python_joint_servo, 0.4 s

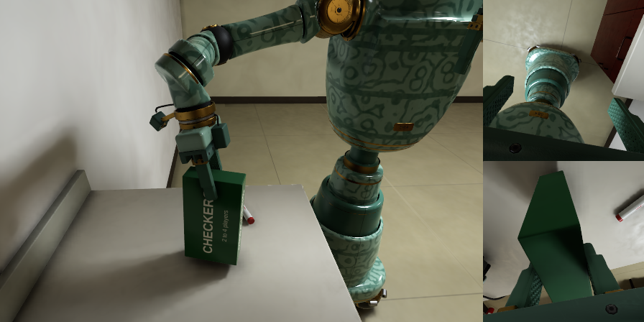R joints 20 76 -10 84 119 -100 -49, 422 -549 182, 19 20 -96, -96 26 -14, 44. L joints 128 8 -98 99 154 -100 118, 347 -32 385, 0 0 -100, 0 -100 0, 110. Torso joints 405. Camera 826 -542 500, -83 9 -54, 8 100 3
right.servo_j([0.344, 1.325, -0.180, 1.459, 2.080, -1.753, -0.852])
right.gripper.move(0.044)
left.servo_j([2.239, 0.134, -1.704, 1.730, 2.686, -1.741, 2.055])
left.gripper.move(0.110)
torso.move(0.405)

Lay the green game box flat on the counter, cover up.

right.servo_j([0.061, 1.761, -0.367, 1.743, 2.053, -0.959, -0.839])
right.gripper.move(0.034)
left.servo_j([2.238, 0.135, -1.705, 1.733, 2.683, -1.738, 2.056])
torso.move(0.406)
